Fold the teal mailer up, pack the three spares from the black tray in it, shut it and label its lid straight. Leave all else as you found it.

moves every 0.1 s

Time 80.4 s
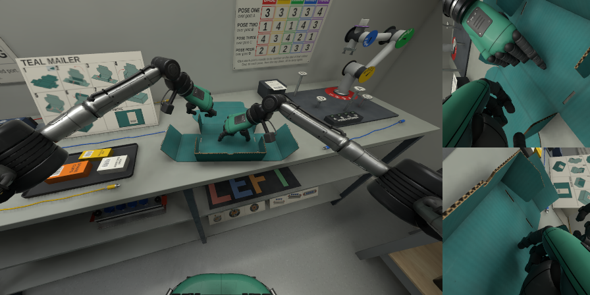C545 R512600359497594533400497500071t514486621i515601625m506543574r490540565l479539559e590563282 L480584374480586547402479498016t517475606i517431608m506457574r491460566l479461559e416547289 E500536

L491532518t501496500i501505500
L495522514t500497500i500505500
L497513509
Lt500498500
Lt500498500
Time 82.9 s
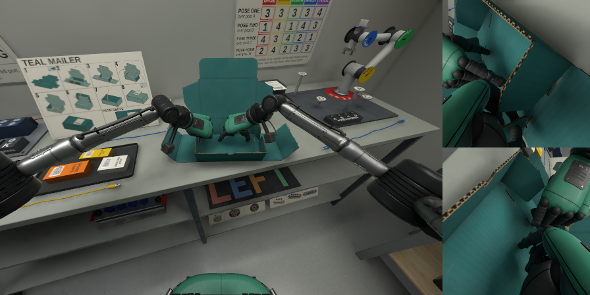C545 R512600359497594533400497499071t514486621i515601625m506543574r490540565l479539559e590563283 L480599360481579558402479497000t516465606i519451607m507454563r490458554l478459551e404555280 E500536

L499517498499500500500
hold
hold
hold
Ri505491502
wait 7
Lt505481488i503511492
hold
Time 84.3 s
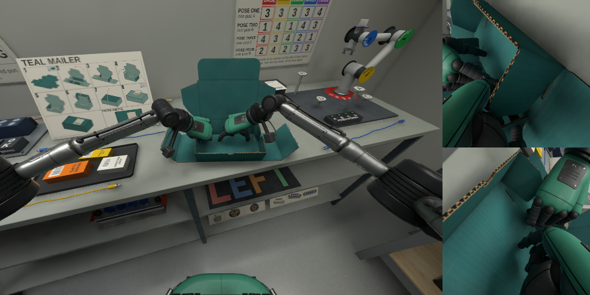C545 R512600359497594533400497499071t514486621i515601625m506543574r490540565l479539559e590563283 L480600359481579558402479497000t517465606i519450607m507454563r490457554l478458551e403556279 E500536

hold
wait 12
Li502510493
Rt502503502i500504499
Ri501504499m500501509r500500503l500500501
Ri503504499m499508529r499499521l501497511
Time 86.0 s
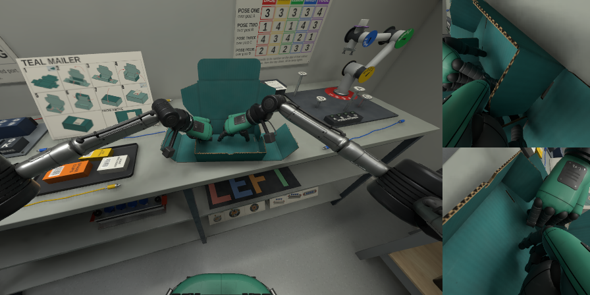C545 R512601358497595533400498499072t512486622i513602624m506543577r490540566l479539560e590564283 L480600359481579558402479497000t517465606i520450607m507454563r490457554l478458551e403556279 E500536

Rt503502501i506504500m498535546r497524549l499507536
Rm498554538r497552551l495538546
Rm499547519r498563530l491565528
Rt504502501r500543506l494551507
Rt504502501i504499501m501522501l499525494
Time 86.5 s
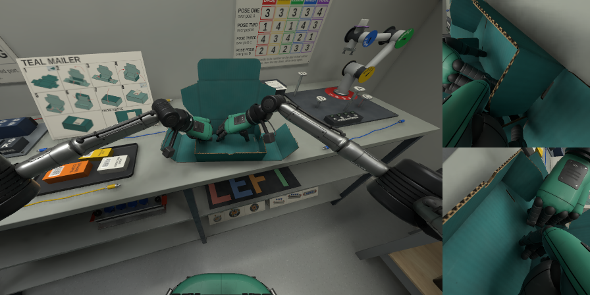C545 R512601358498594533400498500095t512487622i517607623m503586624r487600623l471595607e590563282 L480600359481579558402479497000t517465606i520450607m507454563r490457554l478458551e403556279 E500536

Rt505502501i504499501m501524500r500507498l500509495
Ri505499501m502526499
Rt505503501i505499501m502522498
Rt506503502i506499501m502512499
R502509500t504512503i505495502m500491502r500495500l500494503 L500509502
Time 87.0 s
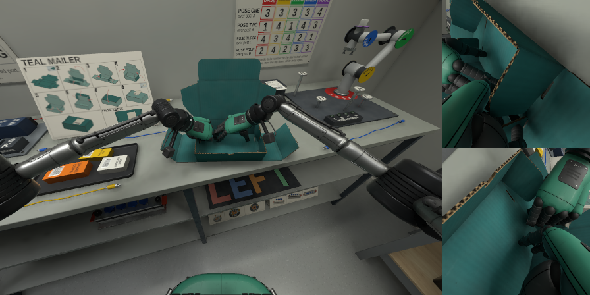C545 R512601358498594533400498500096t512486622i517606624m505617623r487607621l472601604e590563283 L480600359481579558402479497000t517465606i520450607m507454563r490457554l478458551e403556279 E500536

R502490497t503517502i504489501m499479502r500489500l500489505 L500511501t504480487
R501469493i504487502m499480501r500488500l500489504 L499511501
R500452491i501489501m499488500r500488500l500489502
R499453483500500499500t500505500i500490500m500490500r500488500l500488500
R498465471500501498500t500500498i500489500m500488500r500488500l500489500e514485496
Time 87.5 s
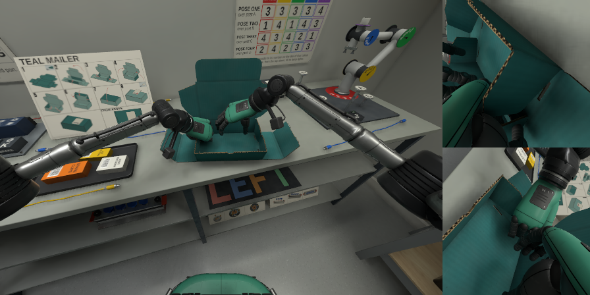C546 R512585353499595531400499499071t516505626i521590626m504592625r488589621l472582609e593558282 L480601358481579558402479497000t518465606i520450607m507454563r490456555l478458551e403556278 E500536

R496478459499502496500t499501498i500490500m500488500r500488500l500491500e518489492
R495487453499502496500t500507500i500489500m500488500r500488500e517493491
R495493450499502495500t500512500i500488500m500488500r500490500l500497500e516496490
R495494450499502495500t500511500i500495500m500490500r500495500
R494496450499502495500t500511500i500495500m500495500r500497500
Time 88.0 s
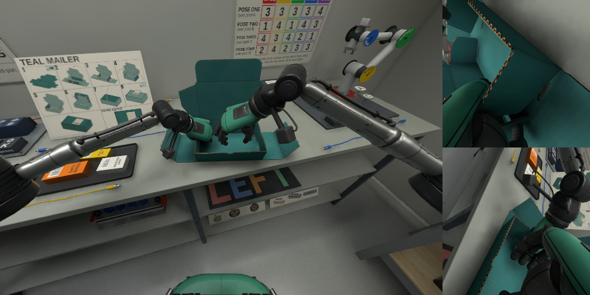C546 R511577328507595531400507503043t515515625i521573626m504573625r488572622l472573609e601554278 L480601358481579558402479497000t518465606i520450607m507454563r490456555l478458551e403556278 E500536

R493500450499502496500t500503500i500496500m500499500r500499500
R492511459499502496500t501510498i500491498m500496499
R491530476t500503500i500499500m500499500
R490541494t500506499i500499500m500499500
R492539507t499499501i500503501m500501501
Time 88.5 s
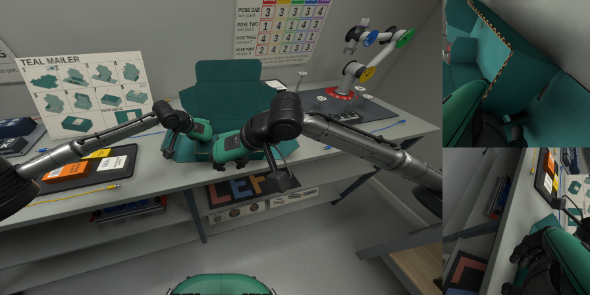C546 R507586312513594531401512505030t515524624i521568625m504570625r488571622l472573609e602558275 L480602359481579558402479497000t518465606i520450607m507454563r490456555l478458551e403556278 E500536

R495527516m500501500 L499506500501500500500
R497514522 L499506500506500500500
R499504521 L500506500510500500500
R499501513 L500505500512500500500
R502492503 L500504499510500500500
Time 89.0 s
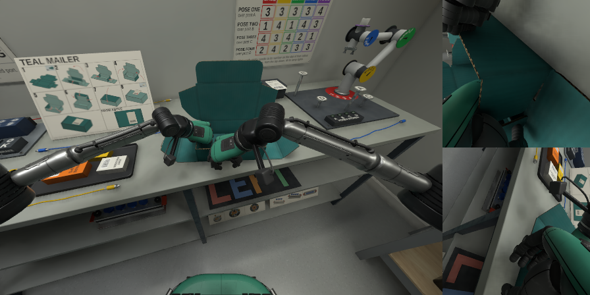C546 R505593320513594530401512505032t515523625i521570626m504571625r488571622l473573609e599561276 L480602359480572567402479494000t518465606i520450607m506454563r489456556l478458551e401558275 E500536

R509475496 L500504499506500499500
R517461496e513480498
R522457501500500501500
R529463510499499504500 Li502510495
R537477518498497509500
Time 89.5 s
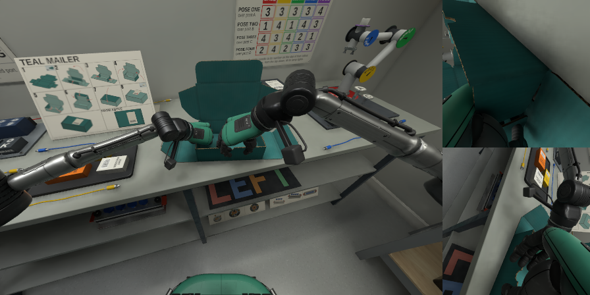C546 R514576320510595531401509504032t515523625i521570626m504571625r488571622l472573609e606553274 L480602359481569570402479493000t518465606i520450607m506454563r489456556l478458551e400559274 E500536

R544490524497495513500
R547498526497495515500
R548502527497495516500
R547504527497495517500
R547504527497494517500
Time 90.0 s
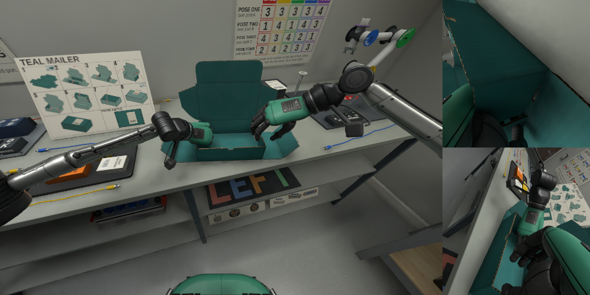C546 R537574333482595526402482496032t515523625i521570626m504571625r488571622l472573609e616554260 L480602359481569570402479493000t518465606i519450607m506454563r489456556l478458551e400559274 E500536

R547504527497494517500
R546505527497494516500
R546506526497495515500
R545511522497496513500e488504515
R543519515498497508500e491502512
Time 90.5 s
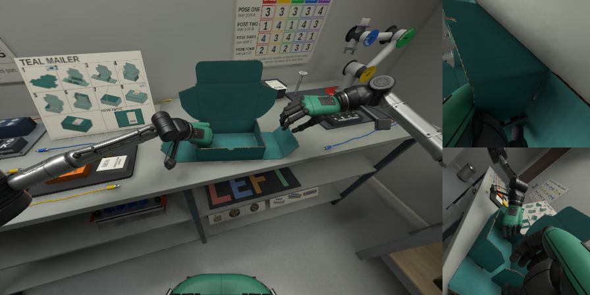C546 R560576346453586518412454488032t515523625i521570626m504571625r488571622l472573609e613559263 L480602359481569570402479493000t518465606i519450607m506454563r489456556l478458551e400559274 E500536

R534521508499498504500
R518513502
hold
R499500500
hold
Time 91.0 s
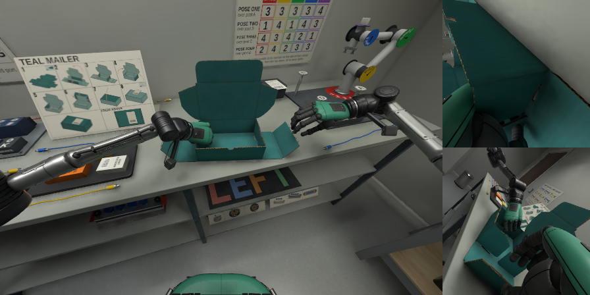C546 R569581348449585517414451487032t515523625i521570626m504571625r488571622l472573609e611559265 L480601359481569570402479493000t518465606i519450607m506454563r489456556l478458551e400559274 E500536

R495506504500500497500t500506500i500494500m500495500r500495500l500495500 L500504500503500500500t503481487i501508496
R488517509500500493500m500490500 L500502501505501500500t503483488i501506497
R483524512500500492500t500506499i500494499m500495500r500495500l500495500 L499501501507501500500t503483489
R485522509t500505500i500495500m500495500r500495500l500495500 L499501501508500500500t502484489
R491516505t500505499i500497500m500500499r500495500 L499501501507500500500t501485490
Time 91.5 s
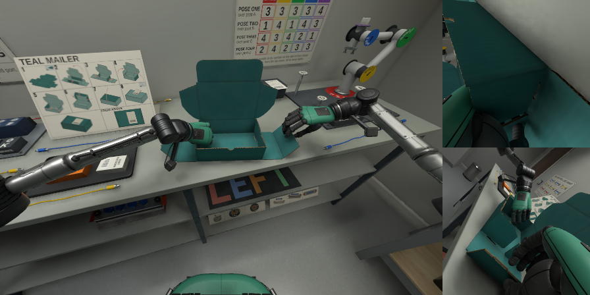C546 R564589351456588516410458487018t515530624i521563625m504563625r488565622l472566609e608561268 L480600359481564574402480492000t520464606i521449608m506454564r489457556l478458551e400559273 E500536

R496508501t500499500i500499500m500499500r500499500l500498500 L500502500
Rt500502499i500498499m500499500r500499500l500499500 Lt501486491
Rt501509498i500495499m500497500l500499500 L500503500503500500500i500506496
Rt501515496i499492498m500496499r500493500l500494500
Rt502517494i499491497m500496498r500494500
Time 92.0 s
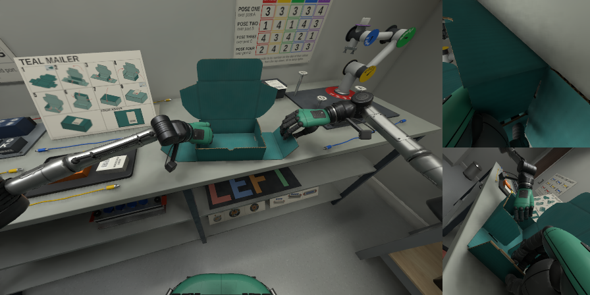C546 R563592352456588517410458487004t516539622i521556624m504560625r488560622l472562609e607562268 L480600360481562576402480492000t520464605i520449608m506454564r489457556l478458551e399560273 E500536

Rt501513495 Lt500486492i500506497
Rt501511496i500492497m500497499r500497500l500497500
R498497500500501496500i500491497
R493491500501502490500i500490497m500498500l500498500
R489485500501503484500t501511496m500497500r500498500l500498500
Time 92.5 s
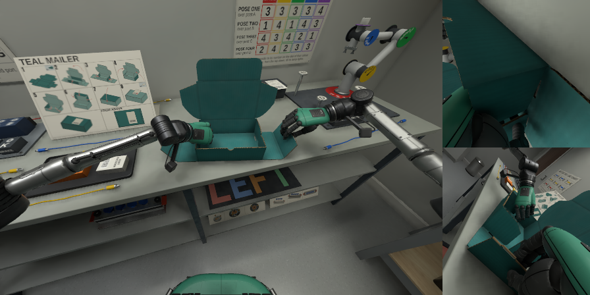C546 R562590352462591518407464488000t516542622i521556624m504556623r487555622l472557609e608560268 L480600360481562576402479492000t520464605i519449608m506454563r489457556l478458551e399560273 E500536

R487482500501504482500t501512495i499489496
R486482499501504482500t501513495m500497499r500496498l500498500e504482504
R484482499501504482500
R482481499501504482500m501497499
R479483500500504482500t502515494r501497499l501498499
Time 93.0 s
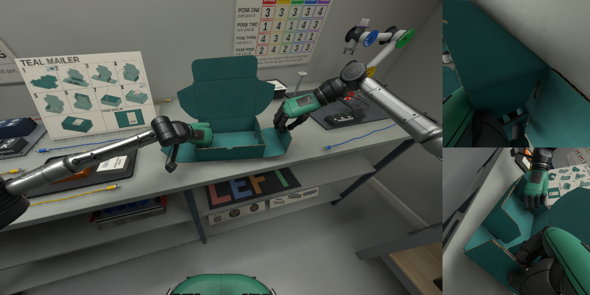C546 R556582352495598521400496495000t515541622i521554624m504555624r487554622l472555610e609553270 L480600360481562576402480492000t520464605i519449608m506454564r489457556l478458551e399560273 E500536

R477485500500504483500
R475486500501504483500i500492497m500498499
R473488499501503482500i500493498
R471490499501504482500i499494498
R469492499501504483500
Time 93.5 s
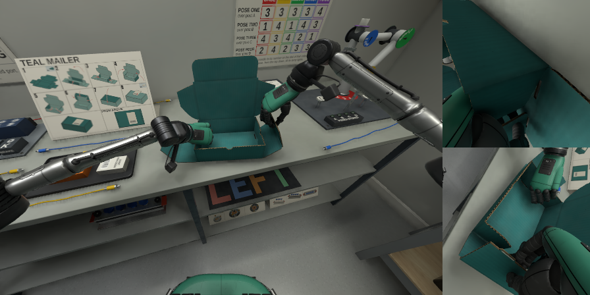C546 R545575351528594521404528501000t515540623i521552624m504554624r487555622l473557610e601546280 L480600360481562576402480492000t520464605i519449608m506454563r489457556l478458551e399560273 E500536

R467494499501504483500
R466497500501504483500
R466500500501504484500t503517493l500497499e466486520
R478501500t501510497i500497499m500499500r500498499l500498500 Lt499487492i501506496
R504500500501500504500t500501500i500499500m500499500r500499500l500499500
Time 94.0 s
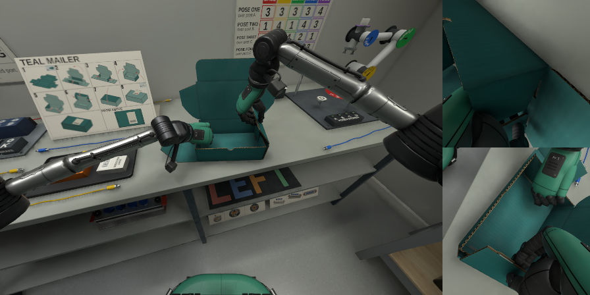C546 R531573351553582520415553507000t515539623i520552624m504555624r487556622l473557610e586540290 L480600360481562576402480492000t520464605i519449608m506454563r489457556l478458551e400560273 E500536

R527500501500498515500t500499500i500501500m500501500r500501500l500501500
R538501501500497520500i500502500m500502500r500502500l500502500
R537504501499496520500t500499499i500503500m500503500r500503500l500502500
R534506501499496519500t500498499i500503500m500503500r500503500l500503500
R528500500499496517500t500492500i500510500m500509500r500510499l500511499
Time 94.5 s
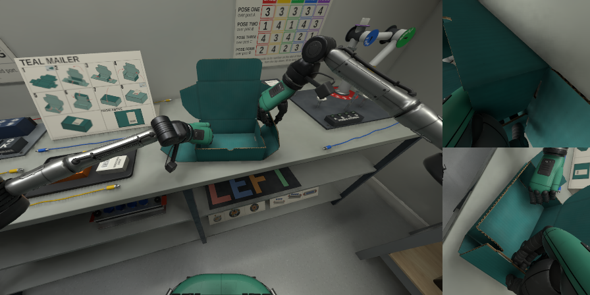C546 R545575351525595521403525501005t515536623i520555624m504557624r487559623l473560610e602546279 L480600360481562576402480492000t520464605i519449608m506454563r489457556l478458551e399560273 E500536

R520482497500497514500t500486501i500516501m500513501r501510499l500511499
R516474497502497513500t500483501i501518501m500514501r501512499l499515500
R519482503504496514500i501513501m500512501r500510500l499512500
R524496511506495516500r500509500
R527504515507495517500
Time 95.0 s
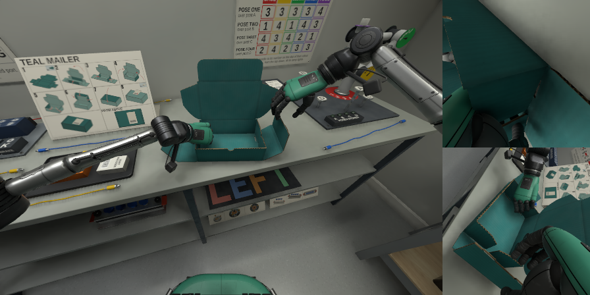C546 R555567352497596527400499494043t515518624i521576626m504576625r488575622l472579609e610548272 L480600360481562576402480492000t520464605i519449608m506454563r489457556l478458551e400560273 E500536

R526509515507495517500r500502500
R525515514506495517500
R520521512505495516500
R514527510502495513500e494512502
R509531508500495511500e490510506
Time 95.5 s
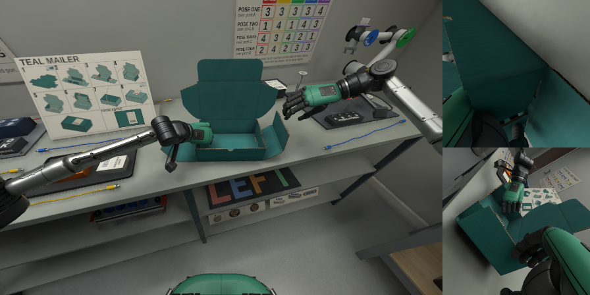C546 R566575359467588534406471484045t515517624i521577626m504577625r488577622l472580609e609555269 L480600360481562576402480492000t520464605i519449608m506454563r489457556l478458551e399560273 E500536

R507533507500496510500
R506527505500497508500
R503515502
R501504501500499501500 Lt498488492i501507496
hold
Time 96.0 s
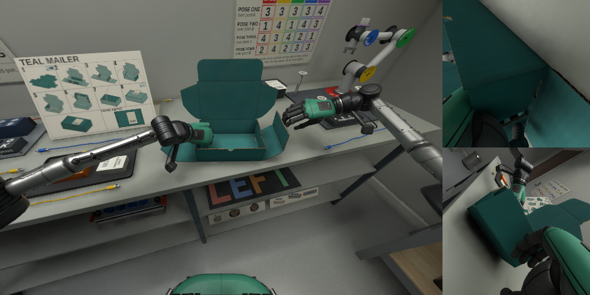C546 R568586361456584532411460480045t515517624i521577626m504577625r488577622l472580609e605559272 L480600360480562576402480492000t520464605i519449608m506454563r489457556l478458551e399560273 E500536

hold
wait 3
R500499501
hold
hold
hold
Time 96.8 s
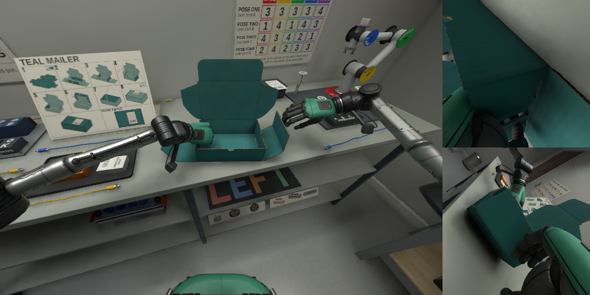C546 R568586361456584532411460479045t515517624i521577626m504577625r488577622l472580609e604558273 L480600360481562576402480492000t519464605i519449608m506454563r489457556l478458551e399560273 E500536

R489510495499501502500
R478517490499502505500
R471507492499501505500
R469489497500499504500
R466483500500499503500
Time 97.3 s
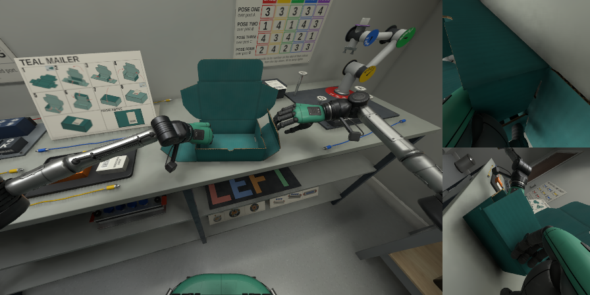C546 R557587359451581532413455481044t515517624i521576626m504577625r488577622l472580609e605563269 L480600360480562576402479492000t519464605i519449608m506454563r489457556l478458551e399560273 E500536

R463487500500499503500e496501504
R461491500500499503500
R461494500501499503500i500502500
R464499499502499502500
R467505498503499501500i500510501 Lt498487493
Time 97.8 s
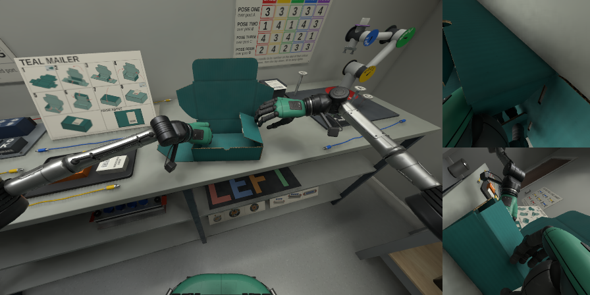C546 R539582358447579532415451479038t515517624i521564623m504577625r488577622l472580609e602565272 L479600360480561576403479491000t519465606i519450608m506453564r489457556l478458551e399560273 E500536

R477506499i500517503 Lt498486492
R487504500501500500500i500524504 Lm500501498
Ri501529505 L505503498t498484489i501504497
Ri501533505 Lm500501498
Ri501536504
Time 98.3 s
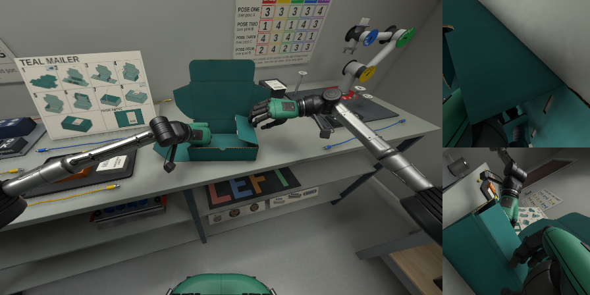C546 R535582358447578534415452478037t515517624i520561622m504577625r488577622l472580609e601566272 L479600360480561577403479491000t519467608i520451607m506452565r489457556l478458551e398560272 E500536

Ri501538503 Lm500502499
Li500504497
R497506501i502515498 Lm501502499
Ri500490501 Lm501501499
Ri499481501
